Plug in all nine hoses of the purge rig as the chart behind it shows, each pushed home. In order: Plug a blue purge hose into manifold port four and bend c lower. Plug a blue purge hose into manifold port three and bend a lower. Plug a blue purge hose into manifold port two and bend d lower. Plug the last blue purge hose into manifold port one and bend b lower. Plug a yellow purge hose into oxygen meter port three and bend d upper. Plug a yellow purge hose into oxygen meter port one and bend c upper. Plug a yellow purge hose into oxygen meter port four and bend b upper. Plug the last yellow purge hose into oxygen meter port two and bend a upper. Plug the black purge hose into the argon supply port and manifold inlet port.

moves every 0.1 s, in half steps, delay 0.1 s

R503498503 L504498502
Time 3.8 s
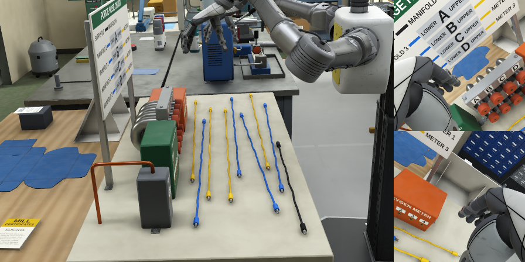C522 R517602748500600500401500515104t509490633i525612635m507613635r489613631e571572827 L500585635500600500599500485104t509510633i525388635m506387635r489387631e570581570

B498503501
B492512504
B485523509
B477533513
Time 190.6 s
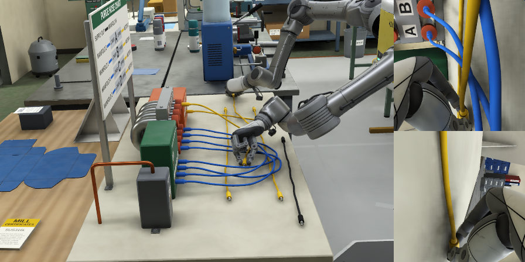C522 R530679803497558582400496499001t516536634i517560635m507547572r489545563e609583792 L527678620490557419599504491003t516467634i518443635m507452568r489453560e577626576

R503458497t502518494i503486495m500500497 L503462497t501485496i502513495e467438503
R501464499t502515495i502488496m500501497r500501499 L503468497t501484495i503515494e469436505
R501482499t502515495r500501499 L501482499t501481494i503518492e484466507
Rt502515496i501487495m500501499 L501494499t501483495i503516493
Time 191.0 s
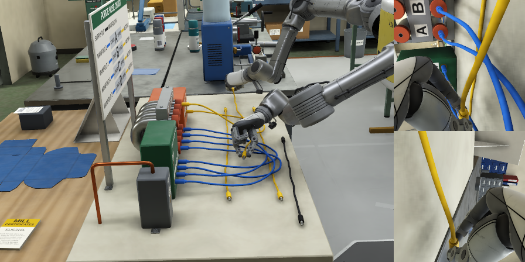C522 R530671803497558582400496499001t516537634i519561636m507548568r489546560e611578794 L527671620489557419599505490004t516467634i518442635m507451568r489453560e572615576

L501498499t501485496i503514494
Lt501485496
Lt501485496
Lt501485496
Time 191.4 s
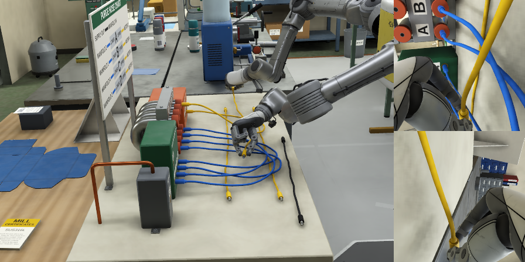C522 R530671803497558582400496499002t516537634i518562636m507549567r489546560e611578794 L527670620490557419599504491004t516467634i519442635m507451568r489453560e572614576

R503496497 Lt501485496
Lt501485496
Lt501485496
Lt501485496
Lt501485496
Lt501485496
R500484497 L501484499t501485496e491480503
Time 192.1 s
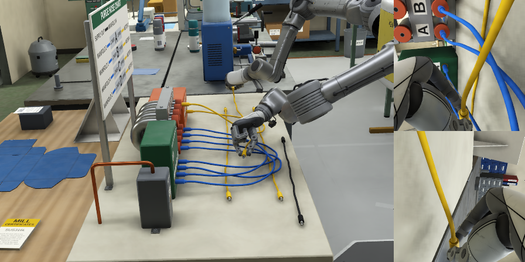C522 R530670803497558582400496499002t516537634i518562636m507549567r489546560e611578794 L527670620490557419599504491004t516467634i519442635m507451568r489453560e572614576

R497466497 L499468499500502500500t501485496e484460501
R493450493500492500500 L493454501500508500500t501485496e485452495
R489442488500484500500 L487446501500514500500t501485496e488452487
R482450487499476499500 L483454502500524497500t502485496
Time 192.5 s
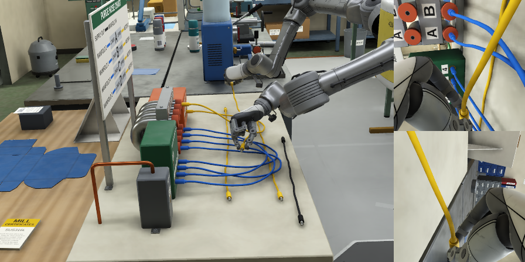C522 R528663803493558581400496495002t516537634i518562636m507549567r489546560e613574795 L525663621486557419599504486004t516467634i519442635m507451568r489453560e570607575

R476466484499468499500 L477470505500530497500t502485495
R472476482499464499500t503517494i502484494 L471480508500534500500t502482495i502517493
R472484482500464497500t503521492i503480492e508490503 L470486506499534499500t502479493i502520491
R471482478500464497500t504524490i504478490e503492500 L470486506500534497500t503477492i503524489
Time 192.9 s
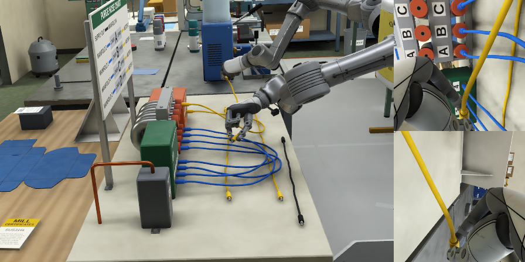C522 R522656799475558577404497471002t516537634i517562636m507549567r489546560e618569797 L519657623469557424593503464004t516466634i520442636m507451568r489453560e568598570

R473480471499464499500t504526489i505475488e504496502 L470484509501534499500t503474490i502527486
R473472457499464499500t504529487i505472486 L473476515500536500500t504471489i503529485
R473466445500464497500t504530487i506471486 L474472522499536499500t504470488i505530484
R472458436499464499500t504530487 L472466526500536497500t504470488e500460483
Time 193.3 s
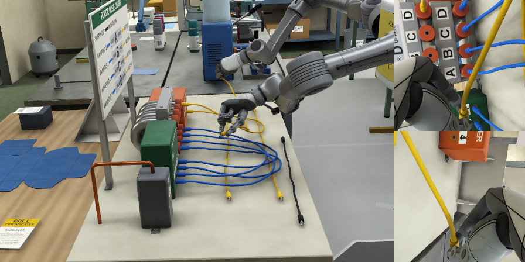C522 R514651791457559568415499447001t516538634i518561635m507549567r489546560e620566798 L511653626451557434581501441003t516466634i518442635m507451568r489453560e569591564

R472454427497466497500t504530487 L472462529501534499500t504470488e500458486
R474450420500466497500t505530487 L476458533501532499500t504470488e500464492
R476448416500468497500t505530487 L479458533500530500500t504470488e500466494
R478450413499472499500t505530487 L483458535500528500500t504470488
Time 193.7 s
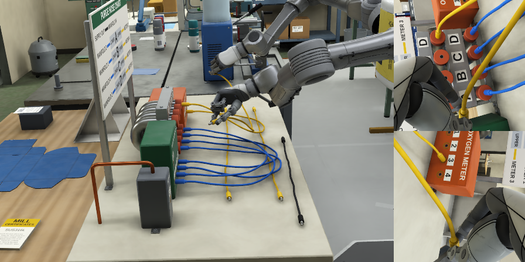C522 R507642774442560555432501427001t516538634i517561635m507549567r489546560e620563797 L504645634437557448564499423003t516466634i518442635m507451568r489453560e569582561

R483452412499476499500t505530487 L486460535501524499500t504470488
R483456409500476500500t504528488i505473487 L486464535501524499500t504470488
R480464409501474499500t503520493i504480492 L485468536500526500500t504470488
R479474407500472497500t502513495i502487495e457492472 L481478538499528499500t504470488
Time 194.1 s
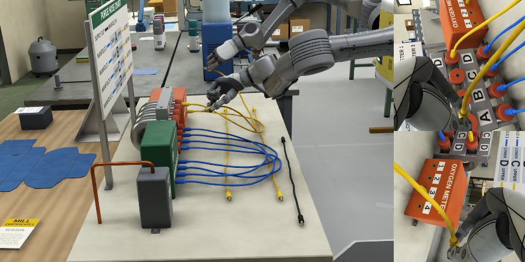C522 R502631752432560541449502414001t516538634i519562636m507549567r489546560e614557793 L500636644427557462545499411003t516466634i518442635m507451568r489453560e569574561

R476484405500470497500t502515495i501485494 L479488539499530499500t504470488
R474492406501468499500t503518494i501482493 L479494539500532500500t504470488e497496508
R474496406501468499500t503522492i503479491 L478498538500532500500t504470488
R477500406501470499500t504525490i504476489 L478502538500530500500t504470488
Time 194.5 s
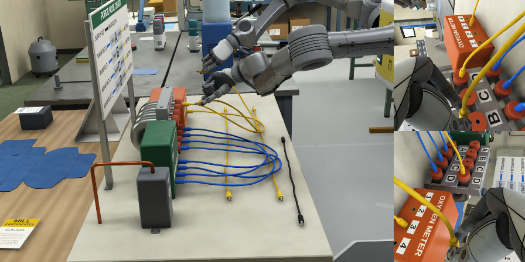C522 R495630731425561525471504404002t516537634i518562635m507549567r489546560e604559787 L494635654421557479523497403003t516466634i518442635m507451568r489453560e568573563

R477502406500470500500t505528489i505474488 L479502539500530500500t504470488
R480500415499472499500t505530487i506471486 L483504535500526500500t504470488
R484502427501478499500t505530487 L486504529500522500500t504470488
R487500443500484500500t505530487 L488502522500518500500t504472489i506529485
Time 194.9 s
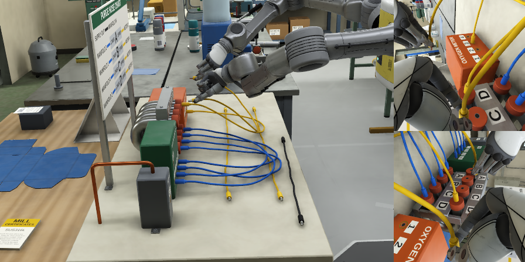C522 R491631714422562511489504401001t516538634i517561635m507549567r489546560e597564782 L490636662418557493506496400003t516466634i518442635m507451568r489453560e567574566

R493498457500488500500t504528488i505473487 L492500515500512500500t503475491i505526487
R498498477500492500500t504528488 L498498507500508500500t502483495i503519492m500500499
R500496489t504523491i504478490 Lt502487496i503515494
Rt503514495i502485494r500501500 Lt501487496
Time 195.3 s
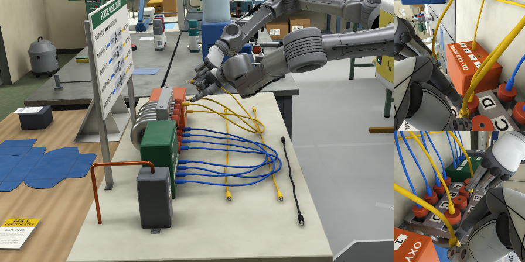C522 R489631706422562505497504400001t516538634i519562635m507549567r489546560e592567778 L488636666418557500497496400003t516466634i525443636m507451567r489453560e567575568

Rt503513496i501486495 Lt502487496i496515493
R503498500
Ri501487495
hold
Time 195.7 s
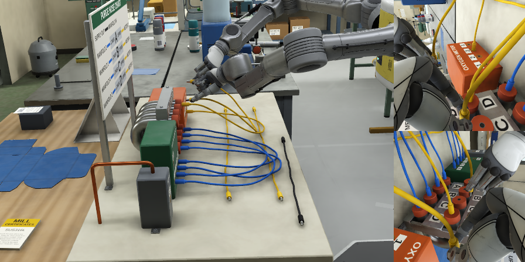C522 R489631706422562505497504400002t516537634i517562635m507549567r489547560e592567778 L488636666418557500497496400004t516467634i520443635m507451567r489453560e567575568

hold
R503518497 L501502499
R501540499 L500508497500498500500
R501558501500500497500 L499512496
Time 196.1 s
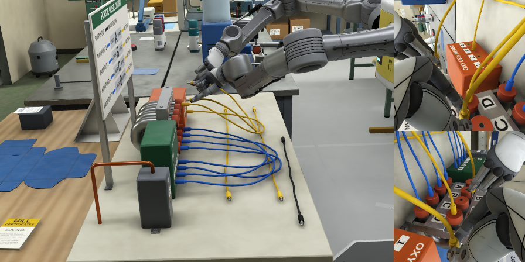C522 R489634706422562505497504400002t516537634i517561635m507549567r489547560e592569778 L488637666418557500498496400004t516467634i520443635m507451567r489453560e567576568

R500568503 L499512496500498503500
R500574500500498500500 L499512496500498503500t504485496i500514494m500500501
R501576501500498500500t503517495i502486495r500499500 L499514496
R501574501500498497500t503515495i502487496 L497514497500498500500t504485496
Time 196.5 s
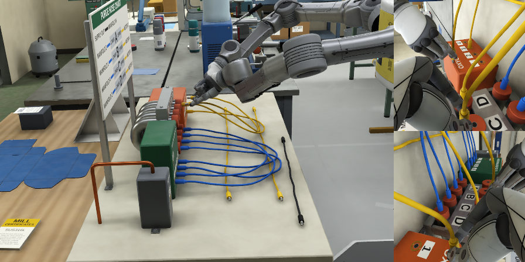C522 R488650706423563504498504400002t516537634i517561635m507549567r489547560e591582777 L487640665417556498499496400004t516467634i518443635m507451567r489453560e567579568

R500570500 L497514497500496500500t504485496
R499560499 L496512496t504485496
R497548497500500500500t503516495i502485494 L497508497500498503500t504485496
R497532497t503514496i502486495 L497504500t504485496
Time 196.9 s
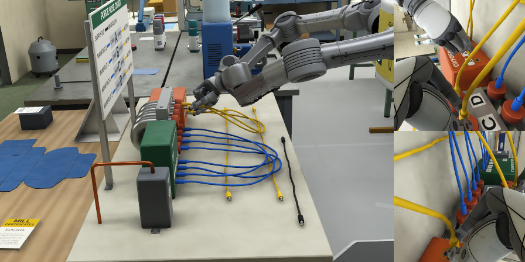C522 R487666707424565503499504400002t516537634i517562636m507549567r489546560e591599774 L485644665417556496501495400004t516467634i518443635m507451568r489453560e566583569

R499518496 L497504500t504485496
R500506497t503515495i502487495
L501498499
hold
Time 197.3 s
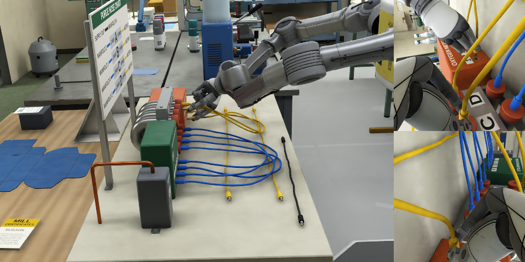C522 R487669707424565503499504400002t516537634i517562635m507549567r489546560e591602773 L485644665417556496502495400004t516467634i518443635m507451568r489453560e566584570

hold
R497496497 L499500499
R493496496 L496502501
R493498496 L496500501
R496500496 L496500501
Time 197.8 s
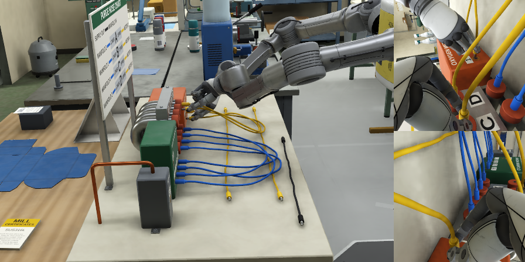C522 R485669706424565503499504400002t516537634i517562635m507549567r489546560e590602773 L484645665417556496501495400004t516467634i518443635m507451568r489453560e566585570

R499498496 L497498500
R499498496 L497498500
R497498497 L497498500
R497498497 L499500499
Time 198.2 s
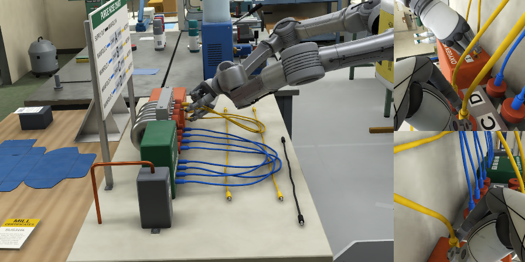C522 R484669706424565503499504400002t516537634i517562635m507549567r489546560e590602771 L482645666417555496502495400004t516467634i518443635m507451568r489453560e566585571

R497498500 L499500499
R496500501 L496498498
R497500500t504518494i503484494 Lt504484496i503516494
Rt504521492i504481492 Lt504480494i503519492
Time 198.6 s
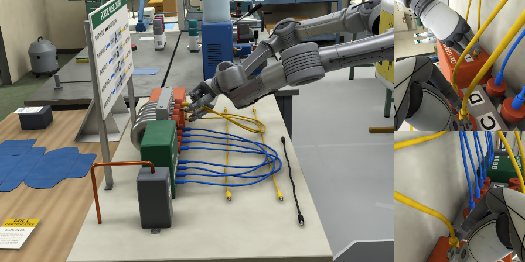C522 R484669706424565503499504400002t516537634i517562635m507549567r489546560e589603771 L482645666417556496502495400004t516467634i518443635m507451568r489453560e566586572

Rt504523491i504478491 Lt504477493i504522490
Rt504526489i503475488 L499500499t505474491i502525487
Rt505529488i503472487 Lt506471489i499527485
Rt505530487i502470485 Lt506469487i503529483
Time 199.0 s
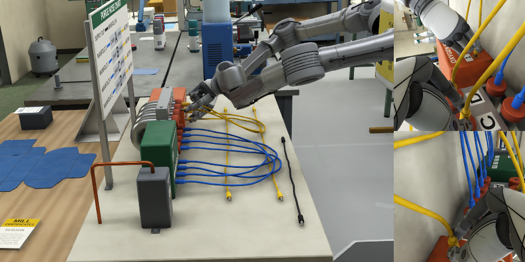C522 R483669706424565503499504400001t517538634i521562636m507549567r489546560e589603771 L482645666417556496502495400004t516467634i519444635m507451568r489453560e566586572

Rt505529487 Lt506468487i505528484
Rt505530487i505471486
R497496500 L497496497
R494496500 L493494498
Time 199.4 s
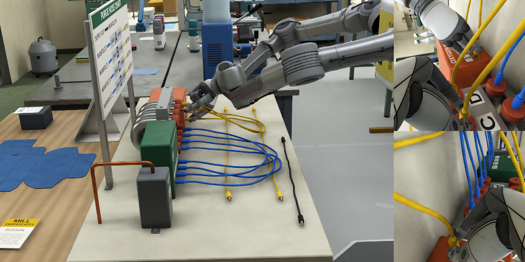C522 R483670706424565503499504400001t517538634i518562635m507549567r489546560e589603771 L482645666417556496501495400003t516467634i518444635m507451568r489453560e566586572

R492496500 L492494497
R487498501 L489496497
R487498501 L487496498
R490500498 L487498498
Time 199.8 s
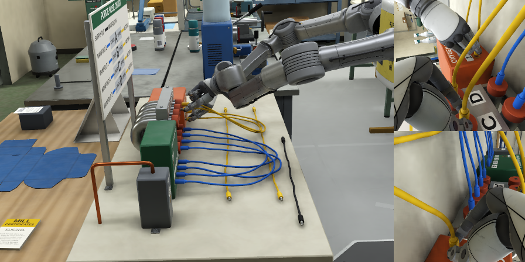C522 R482669706424565503499504400001t517538634i518562635m507549567r489546560e589603770 L481645666417556496501495400003t516467634i518444635m507451568r489453560e566586573

R490498498 L490498498
L492496497
R492498500
hold
hold
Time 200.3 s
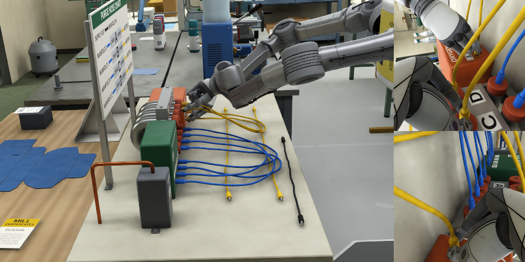C522 R482669706424565503499504400001t517538634i518561635m507549567r489546560e588603769 L480645666417556496502495400003t516467634i518444635m507451568r489453560e566586573

R494498500t504520493i503481492 L494496497t504479493i503519491
R497498500t501505499i501495499 L499496496t501495499i501505498
R500498500t500499500i500501500 L502496496t500501500i500499500
R503498500 L503496497
R504498499t500499500 L504496496t500501500
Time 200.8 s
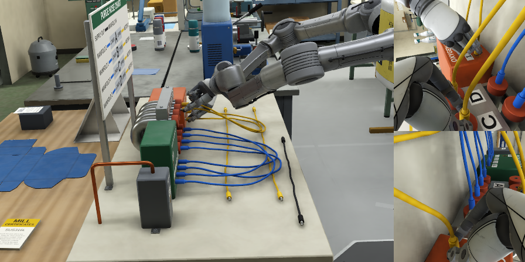C522 R482669706424565503499504400003t516536634i518563636m507549567r489546560e588603770 L481645666417556496502495400006t515469634i519442635m507451568r489453560e566586573

R509498497i500500499 L509496497500500500500i500500499
R520498498t499497500i499503500 L521496494502502496500t499503499i499497499
R530498497500502500500t499496500i498506500m500499505r500498504 L534496492500504492500t499504500i498491500m500502503r500502504
R533498494i499505500r500499505 L536496491499506490500t500502500i498488500m500501504r500503507
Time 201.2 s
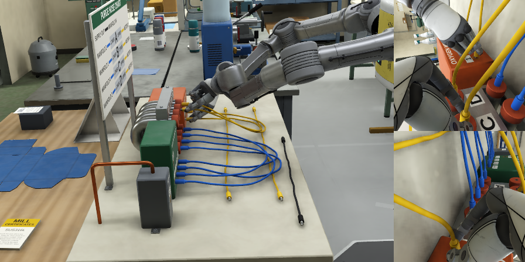C522 R485670706424565504498504400008t516533634i517566636m507548568r489546560e590602772 L484645665419558497500496400011t515472634i518438634m507451568r489454561e566583570

R528498495500502500500t501503500i500498500m499499512r500498511 L530498491500506492500t501496500i499497501m499502512r500503511
Rt501506500i500495500 L516500493500502494500t501492500
R503500497t501506500i500495500r500499506 L503500497i500503500
Rt501505500i500494500m500500502 Lt501495500i501505500
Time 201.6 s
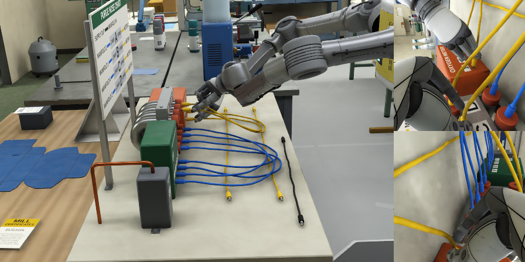C522 R489670706424565505497504400004t516536634i517565636m506547579r489544571e592601774 L488645664421562499498496400007t516467634i517434636m507454579r489457571e566580568

Rt501505500i501495500 Lt501495500i501505500
R501496499i501494500 Li500504500
R500496497t501505500i501494500 L501496499t501496500i500505500
Rt501506499i501494499 L499496499t501496500i500505500
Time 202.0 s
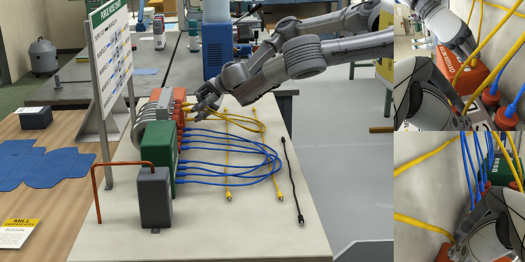C522 R489670706424565505497504400000t517539635i518559636m506547580r489544571e592602774 L488645665421562499498495400000t516462634i517439636m506453580r489457572e566580569

R496498498t501507499i501493498 L497498497t501495500i501505500
R489498500t501509497i501491497 L492498497t501495500i501506499
R484498501t501510497i501489497m500500498r500500498 L485500495t501494500i501507499
R477498505t501510497m500500497r500500497 L478500491t501491497i501509497
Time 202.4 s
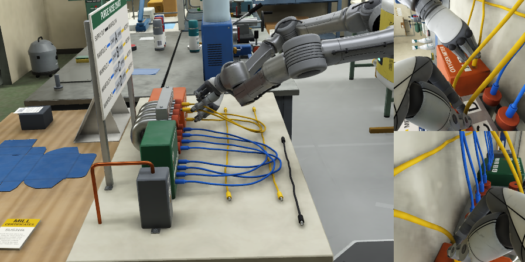C522 R488670705424565504498504400000t517540635i518558636m506547580r489544571e591602773 L488645665421562499497495400000t517461635i518442636m506453580r489457572e566580570

R471498508t501511497 L471502489t501489497i501511497m500500498r500499498
R469498508t501512496i502489496m500500498r500500498 L466502488t502487496i502510496
R467500506t501514496i502487496m500500498 L462502486t502486496i502510497m500500497r500499497
R467500506t502514496i503485495r500501498 L462502489t502486496i502513496
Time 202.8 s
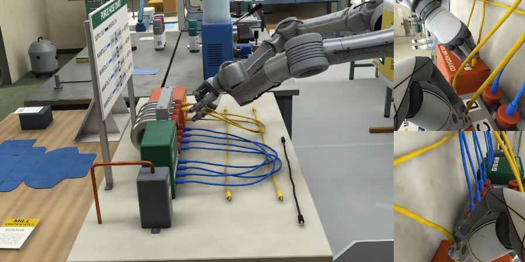C522 R486670706424565504498504400000t517541635i517559637m506547577r489544568e590603771 L486645664422562500497496400000t517460635i518441636m506453578r489456570e566580571

R469500502501502501500t502514496i503483494m500500498 L468506495t502486496i502516495m500500498r500500498
R473500501t502516495i503481493 L475504494t502486495i502517494m500500498
R473500498t502517494i502480493r500500499 L473504495t502484495i503518494r500500498
R473500498t502518493i502479492m500500499 L473504498t502483494i502519493
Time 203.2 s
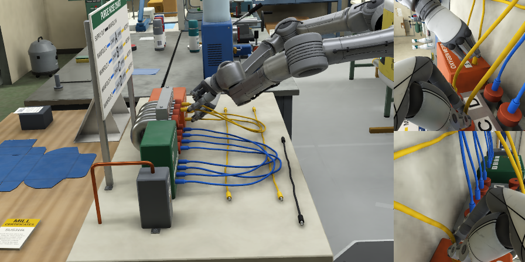C522 R485670706425566504498504400000t517541635i519559637m507547575r489545567e589603770 L484645665422562500497496400000t517460635i518441637m506453576r489456568e566580572

R473500498t502520493i503479492 Lt502483494m500499499
Rt503522492i504479491m500500499r500500499 Lt501488497i500512496
R473500503t503523492i504478491 L473504489
Rt503524491i505477490m500500499
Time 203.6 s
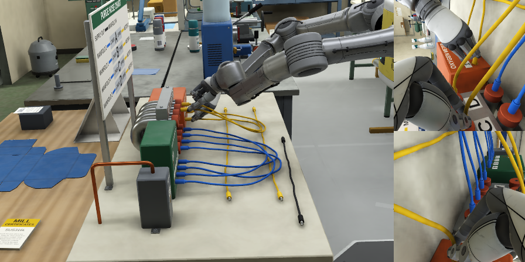C522 R485670706425566504498504400000t517540635i518558636m507547574r489545565e589603770 L484645665422562500497495400000t517461635i517442636m506452575r489456566e565580572

Rt503525491i505476490r500500499
Rt503526490i505474489m500501498 Lt501488496i502512496m500500501r500500501
Rt503527489i505473488
Rt503528488i505472487r500501499
R480500502t503530488 L479504492
R486500502t504531488i505471486m500500499 L487504493
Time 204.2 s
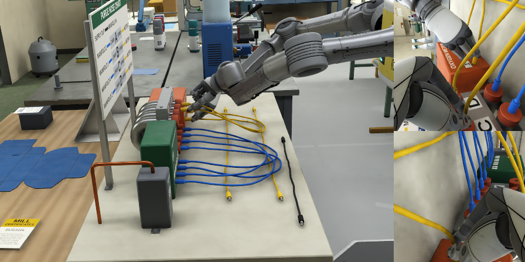C522 R485670706425565505498504400000t517540635i518558636m507548572r489545564e589603770 L484645665422562500497495400000t517460635i518441636m506452575r489456567e565580572

R492500500t504531487i505469485r500500499 L493504493
R496500498t504531487 L497502494t502488497m500501501r500500501
R496500498t503523491i504478490m500499502r500499501 L499502496t501492498i501508498m500501502
R499500499t500507497i500495497m500499506r500499505 L499502496t500500499i500499499m500500503r500501503
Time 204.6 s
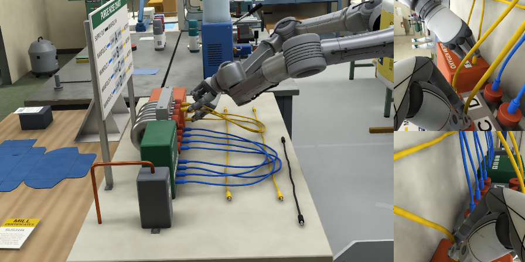C522 R486670706424565505497504400000t517540635i518558636m507548571r489545563e589602771 L485645665421562499497495400000t517460635i518441637m506453576r489456568e566580571

Rt499496499i499507499m500499508r500499506 L502502496t499505499i499493499m500500504r500501503
R502498496t499494500i499509499m500500507r500499506 L503500497t499505499i499492498
R507494496t499493500i499509499m500500502r500499504 L506496497t499505500i499492499e500494503
R510490496t499495500i499506500m500500501 L511488497i499496500r500500501
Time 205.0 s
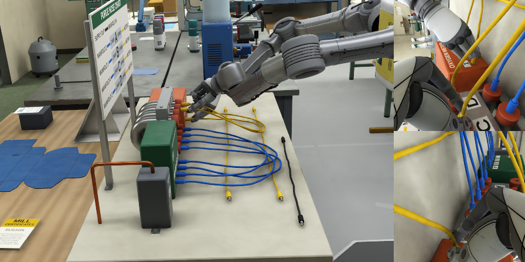C522 R486670705424565505497504400003t516536634i517564635m507547580r489544570e590602772 L484645664421562499498495400004t516465634i517435635m506453580r489457571e566580571

R514480498i500501501 L518478499t500501500
R518470499t500501500i500499501 L520470501i500501501
R518462499 L517464498
R514466498 L514468498
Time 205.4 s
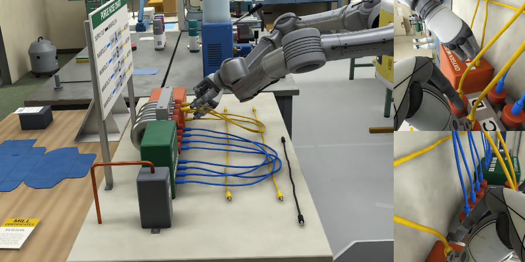C522 R488665705424565505497504400008t516533634i517567636m507547580r489543571e591598774 L488640665421561499498495400007t516466634i517433636m506453580r489457571e566576569

R509478497 L509480497
L503492497
hold
hold
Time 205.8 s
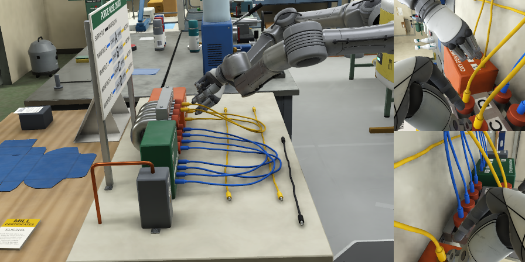C522 R490662705424565505497504400006t516534634i517567636m507547580r489543571e591593776 L489637664421562499498495400006t516466634i517434636m506453580r489457571e566571569

R509492497500506500500 L510492499500494500500
R517486495500512500500 L518486499501488501500
R521482494500520503500 L524484499501480501500
R524484494500526503500 L525484501501474501500
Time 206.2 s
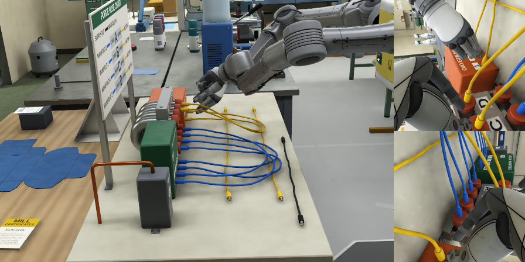C522 R492660705424565510491504401006t516534634i517567636m507547580r489543571e591590776 L491636664421561494504496400006t516466634i517434636m506453580r489457571e567571569

R524486494499530501500e479454484 L525486504501470501500
R524490494497534503500e477454478 L524490502501466501500e492490535
R524492494500536503500e478468471 L523494501501464501500e492490541
R521492496500538503500e477480472 L521494499501462501500
